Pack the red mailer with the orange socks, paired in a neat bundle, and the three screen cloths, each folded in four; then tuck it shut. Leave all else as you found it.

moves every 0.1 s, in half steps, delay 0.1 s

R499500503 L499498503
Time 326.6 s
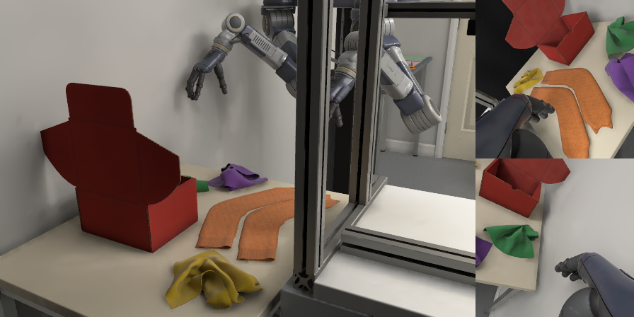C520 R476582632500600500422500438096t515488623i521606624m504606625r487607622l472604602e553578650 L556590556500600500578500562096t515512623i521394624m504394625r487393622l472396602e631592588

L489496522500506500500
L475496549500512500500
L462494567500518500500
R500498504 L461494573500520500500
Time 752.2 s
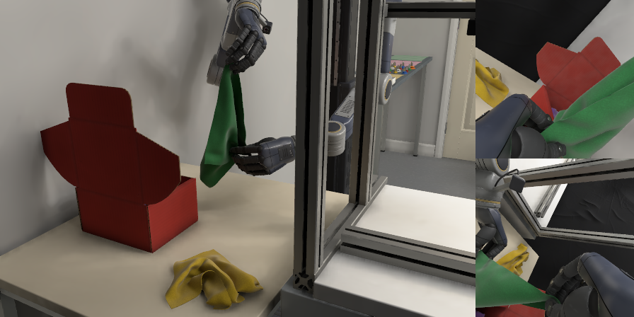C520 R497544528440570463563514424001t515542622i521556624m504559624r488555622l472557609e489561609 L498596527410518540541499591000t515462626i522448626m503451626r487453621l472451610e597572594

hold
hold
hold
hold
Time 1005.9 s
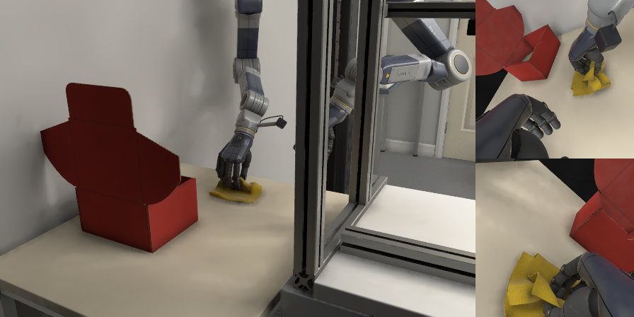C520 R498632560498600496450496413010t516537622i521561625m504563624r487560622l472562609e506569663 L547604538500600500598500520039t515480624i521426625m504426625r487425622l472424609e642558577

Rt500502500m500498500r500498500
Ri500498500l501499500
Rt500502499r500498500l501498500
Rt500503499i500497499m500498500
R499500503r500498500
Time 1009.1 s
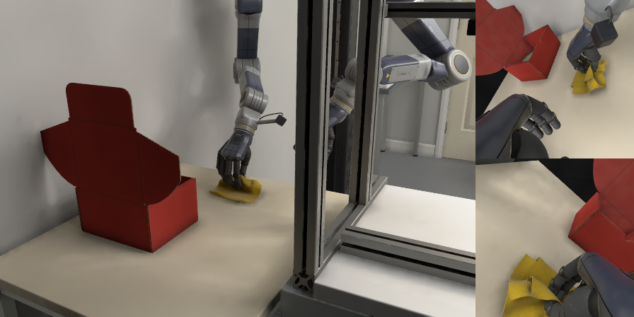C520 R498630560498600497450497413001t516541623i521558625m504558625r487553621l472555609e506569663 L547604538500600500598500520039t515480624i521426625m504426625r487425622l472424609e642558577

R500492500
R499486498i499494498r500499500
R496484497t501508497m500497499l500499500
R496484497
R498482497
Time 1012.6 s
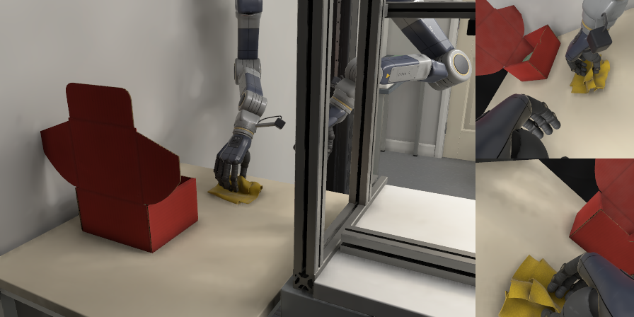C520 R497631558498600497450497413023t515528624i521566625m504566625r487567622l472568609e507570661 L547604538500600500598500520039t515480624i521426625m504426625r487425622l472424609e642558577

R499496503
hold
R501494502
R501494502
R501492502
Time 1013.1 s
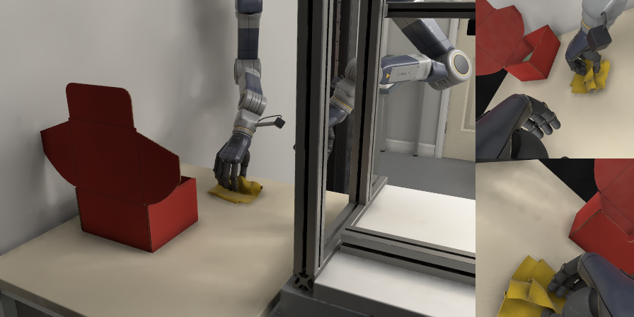C520 R497631559498600497450497413024t515527624i521566625m504566625r487567622l472568609e507570661 L547604538500600500598500520039t515480624i521426625m504426625r487425622l472424609e642558577

R501490502
R501488502
R499488503
R499488503
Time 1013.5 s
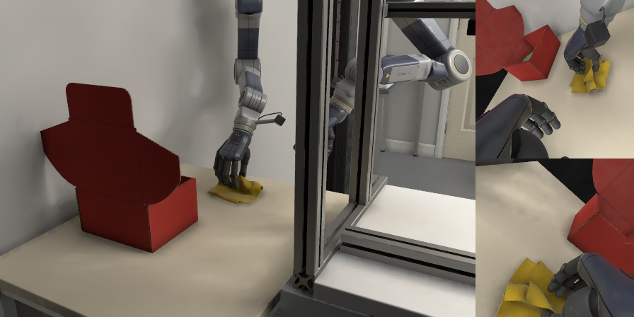C520 R497629558498600497450496413024t515527624i521566625m504566625r487567622l472568609e507569661 L547604538500600500598500520039t515480624i521426625m504426625r487425622l472424609e642558577

R498490501
R500494500
hold
hold
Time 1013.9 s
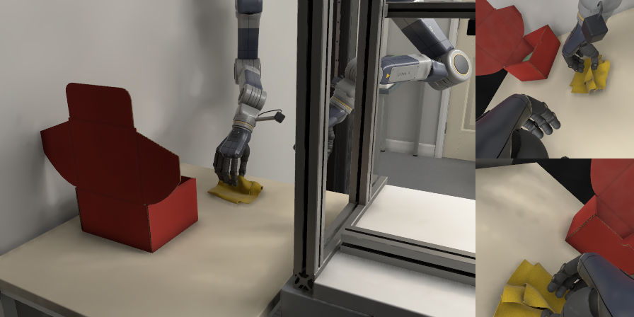C520 R497627558498600497450497413024t515527624i521566625m504566625r487567622l472568609e507569662 L547604538500600500598500520039t515480624i521426625m504426625r487425622l472424609e642558577

hold
R502500503t501503500i500499500m500499500r500493500l500494500
R501500506t501507499i500497499m500498499
R502500508t500501500i500499500m500499500
R504500507t500503500i500498500m500499500
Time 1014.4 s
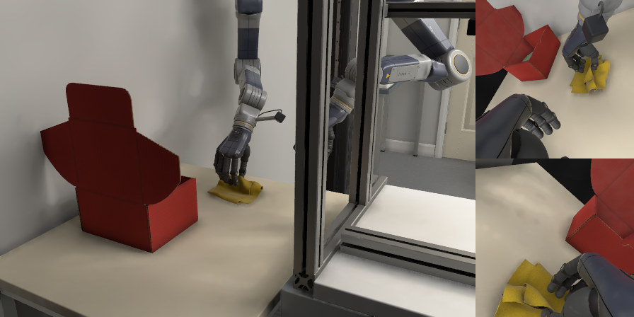C520 R497627559498600497450497413020t515530624i521565625m504565625r487562622l472564609e507569662 L547604538500600500598500520039t515480624i521426625m504426625r487425622l472424609e642558577

R503500505t500500501m500498501r500499500l500499500
R503500505t500503500i500496500m500495500r500497500l500497500
R503500505t500504500i500496500m500495500
R503500505t500505500i500496500m500494500r500495500l501495500
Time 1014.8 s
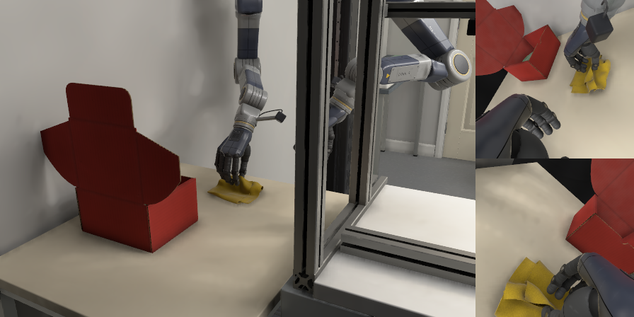C520 R498627560498600497450496413016t515532624i521562625m504563626r487559622l472561609e507569663 L547604538500600500598500520039t515480624i521426625m504426625r487425622l472424609e642558577

R504500507i500496500m500495500r500495500l501495500
Rt500504500i500496500m500495500r500495500l500495500
R500500504t500504500i500496500m500494500r500495500l500495500
Rt500504500i500495500m500495500r500495500l500495500
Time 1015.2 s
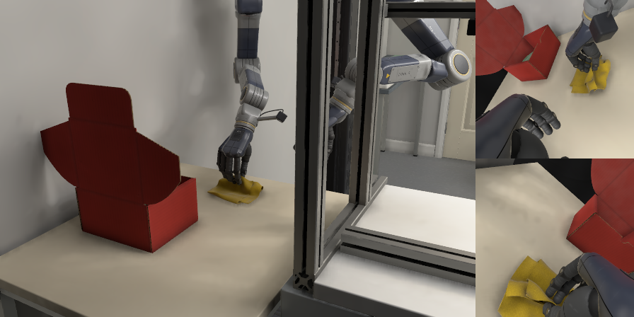C520 R499627561498600497450496413005t515537624i521557625m504556626r487554622l473556609e506569664 L547604538500600500598500520039t515480624i521426625m504426625r487425622l472424609e642558577

Rt500504500i500495500m500494499r500495500l500495500
Rt499505500i500495500m500494499
Rt500506499i500494499
R501498502t499505499i500493498
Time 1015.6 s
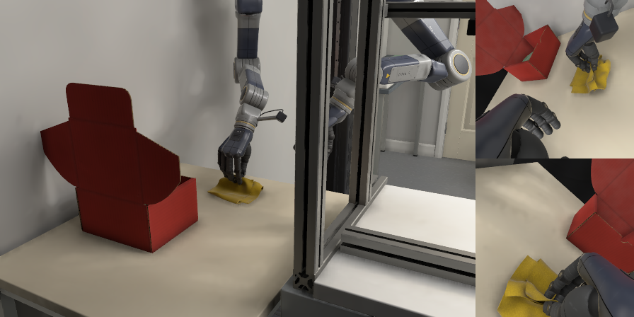C520 R499627561498600497450496413000t516539625i521554626m504551626r487548622l472550609e506569664 L547604538500600500598500520039t515480624i521426625m504426625r487425622l472424609e642558577

R500492500t500508497i500494498m500497498
R498484497t500513496i499493498m500496498
R495482496t500516495i499491497
R495482496t500516495m501496498
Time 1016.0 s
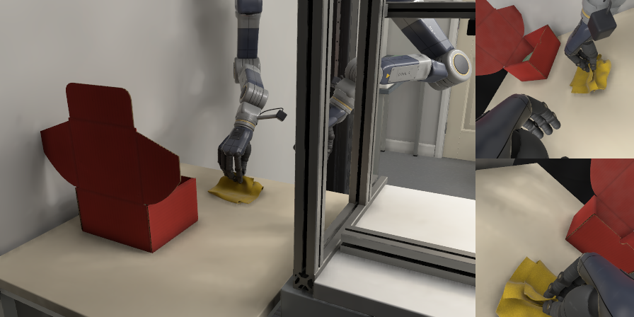C520 R498626560498600497450497413000t516539625i522553626m504549626r487547622l472549609e506569663 L547604538500600500598500520039t515480624i521426625m504426625r487425622l472424609e642558577

R497478495m501496498
R496474493
R493472492498500501500
R494474494
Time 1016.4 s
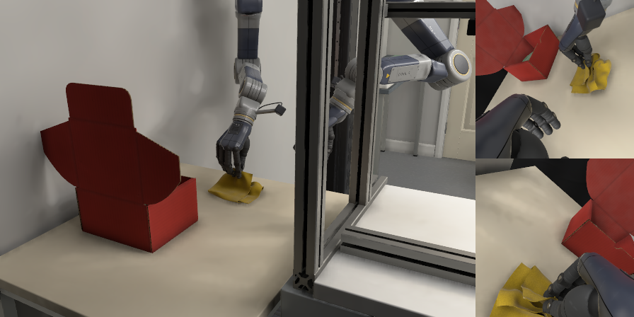C520 R498621559498600497450496413000t516540626i522552626m504549626r487547622l472549609e507569662 L547604538500600500598500520039t515480624i521426625m504426625r487425622l472424609e642558577

R496474493498500501500
R495474491
R494474494
R494476494498500501500
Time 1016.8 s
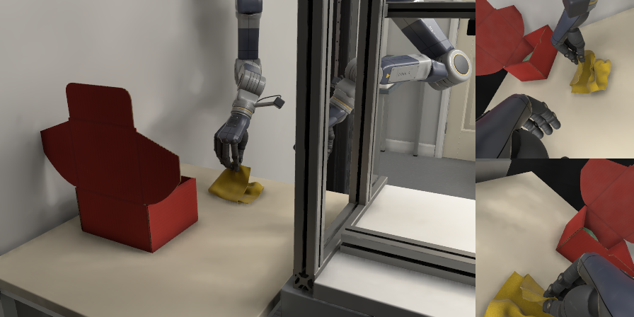C520 R496616557498600496450495413000t516540626i522552626m504549626r487547622l472549609e507570661 L547604538500600500598500520039t515480624i521426625m504426625r487425622l472424609e642558577

R498484497
R500494500
hold
hold
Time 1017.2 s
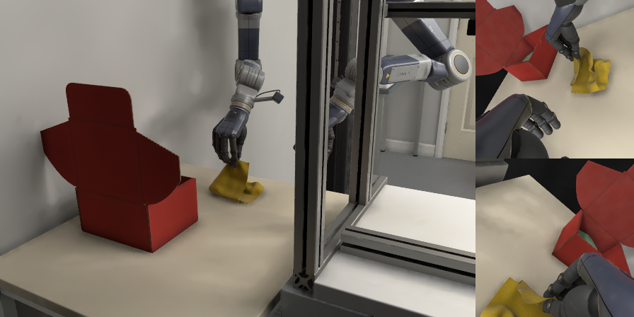C520 R496612555497600495450494413000t516540626i522552626m504549626r487547622l472549609e508570659 L547604538500600500598500520039t515480624i521426625m504426625r487425622l472424609e642558577

R496496493498500501500
R491492484495500503500
R489490481495500503500
R490490483495500503500
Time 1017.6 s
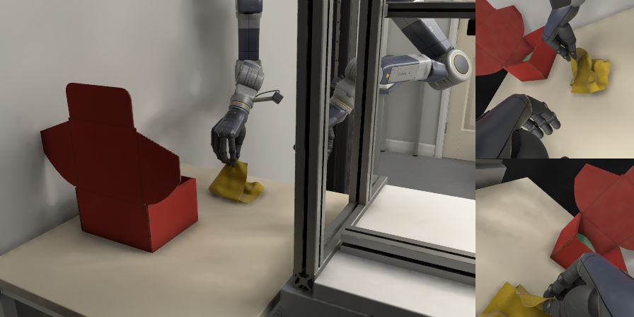C520 R494611553496600493450492413000t516540626i522552626m504549626r487547622l472549609e508570658 L547604538500600500598500520039t515480624i521426625m504426625r487425622l472424609e642558577

R490492483495500503500
R489492485495500503500
R490490483495500503500
R490492483495500503500
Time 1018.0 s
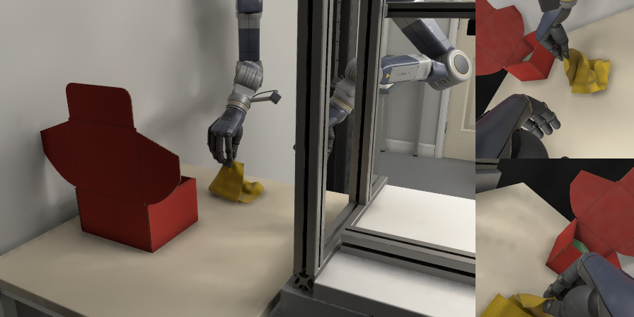C520 R492610549494599490451488414000t516540626i522552626m504549626r487547622l472549609e508571656 L547604538500600500598500520039t515480624i521426625m504426625r487425622l472424609e642558577

R490498483493500504500
R490502483491500505500
R489504481491500505500
R489504481491500505500
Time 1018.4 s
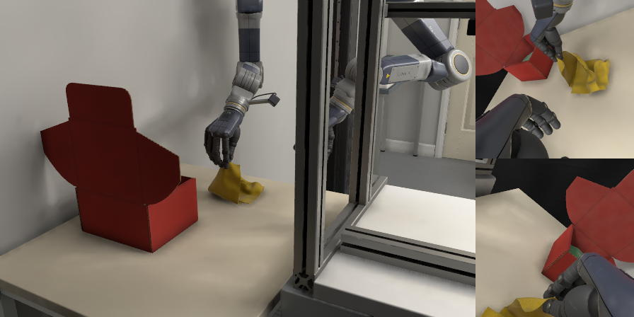C520 R490609544491598485451482415000t516540626i522552626m504549626r487547622l472549609e509571653 L547604538500600500598500520039t515480624i521426625m504426625r487425622l472424609e642558577

R490504483491500505500
R490506483491500505500
R489506481491500505500
R487506482491500505500
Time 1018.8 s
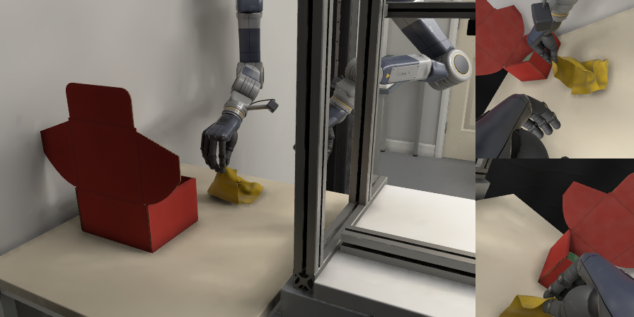C520 R487611539487597479452475416000t516540626i522552626m504549626r487547622l472549609e509571652 L547604538500600500598500520039t515480624i521426625m504426625r487425622l472424609e642558577

R489508485491502505500
R492512486491502505500
R492516486491500505500
R492516486491500505500
